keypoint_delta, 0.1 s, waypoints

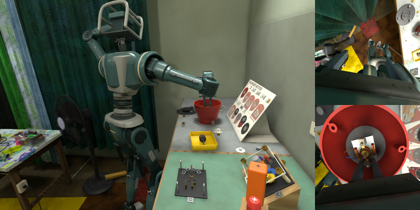R 307 418 1192, 0 100 0, 98 0 -22, 24. L -224 18 1496, 0 100 0, 69 0 -72, 110. Base. Camera 541, -2 30 95, 100 8 0

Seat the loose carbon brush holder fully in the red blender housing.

R500500499514500498485500505 B500500500
